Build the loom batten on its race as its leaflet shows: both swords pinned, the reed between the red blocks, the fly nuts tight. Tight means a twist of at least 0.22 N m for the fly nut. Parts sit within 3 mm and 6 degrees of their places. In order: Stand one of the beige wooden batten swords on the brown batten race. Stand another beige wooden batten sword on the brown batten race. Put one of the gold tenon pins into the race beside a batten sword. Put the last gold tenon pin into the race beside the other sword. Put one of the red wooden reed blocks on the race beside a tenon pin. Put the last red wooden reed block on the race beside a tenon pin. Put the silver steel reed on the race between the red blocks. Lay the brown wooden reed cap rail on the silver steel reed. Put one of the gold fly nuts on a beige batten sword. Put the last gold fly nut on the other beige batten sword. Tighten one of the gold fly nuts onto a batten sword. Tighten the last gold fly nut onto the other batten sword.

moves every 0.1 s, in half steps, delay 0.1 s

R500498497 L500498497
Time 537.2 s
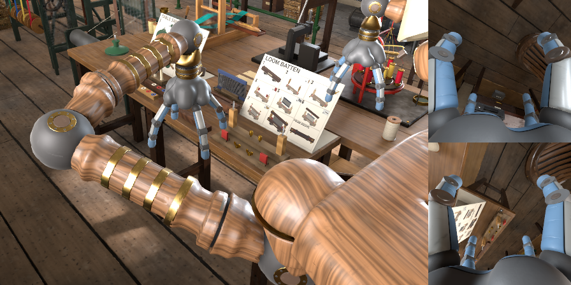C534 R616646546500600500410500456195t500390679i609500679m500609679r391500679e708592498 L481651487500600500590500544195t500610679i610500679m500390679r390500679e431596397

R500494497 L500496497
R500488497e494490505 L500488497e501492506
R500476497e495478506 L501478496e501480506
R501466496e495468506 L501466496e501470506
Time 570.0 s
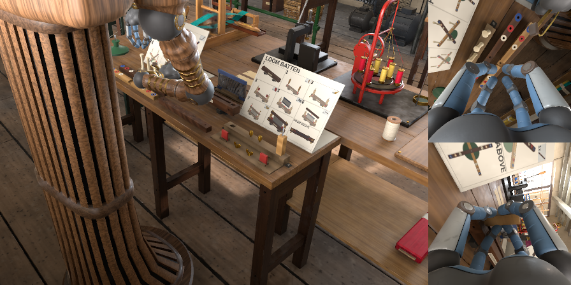C534 R469709707572522566567452443026t500477674i519488673m498522674r483514672e486668584 L409677728500600500555500417023t500522679i521500678m500479678r479500678e313590692

R501500496t500508496i491509496m504491496r506495497
Rt500499500i501500500m501500500r499500500
Rt500499500m501501500
R501500496t500499500i502501500m501501500r498499500
Rt500498500i502501500m501501500r498499500
Rt500498499i502502500m500502499r497498500
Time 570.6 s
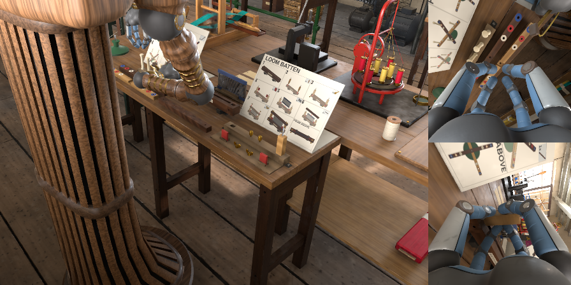C534 R469709706572522566567452443031t500474675i522487673m498525675r481515672e486668584 L409677728500600500555500417023t500522679i521500678m500479678r479500678e313590692

Rt500498499
Ri501502500m500502500
Rt500501500m500501500r497498501
Rt500502500m500499500
R498496496t500497501i507503501m501503501r491496503
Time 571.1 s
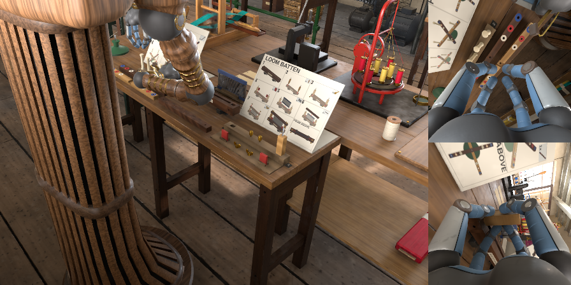C534 R469709706572522566567452443035t500472674i524488673m498527674r479515672e486668584 L409677728500600500555500417023t500522679i521500678m500479678r479500678e313590692

R488484486t500493503i512506504m501507503r483491506
R476470472t500491504i515507505m502509504r479490507
R466460455498496499500t500493502i509508503m501508503r482487505e498524466
R468456442494490495500t500495502i503506502m501505502r495493502e515522459
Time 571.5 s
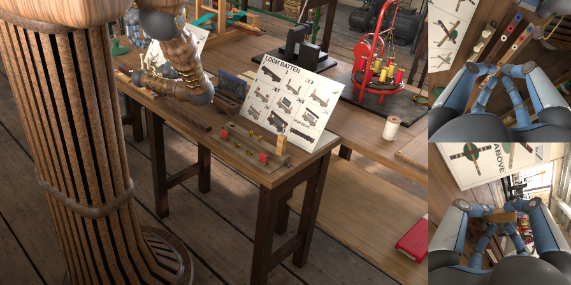C534 R466706704572523566567452443047t500466677i535494677m499533677r465507677e486669583 L409677728500600500555500417023t500522679i521500678m500479678r479500678e313590692

R487462443489484492500m501503501r502497500e544512458
R512470454484478491500e565504459
R524476458483476490500e585490466
R530474455481472489500e607466480
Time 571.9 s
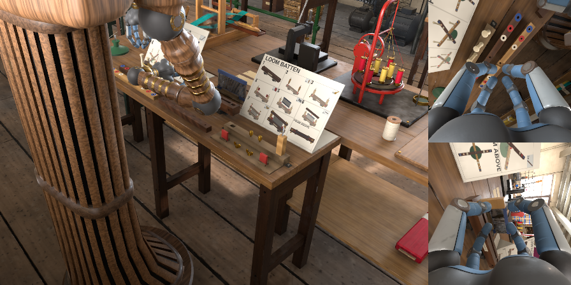C534 R463698692563526573572443459056t500461679i538500679m500538678r460500679e500672570 L409677728500600500555500417023t500522679i521500678m500479678r479500678e313590692

R533474452477470488500e616452481
R538472446473466485500e619446471
R541470441469462485500i501500500e623438461
R543468438469460485500e625422458
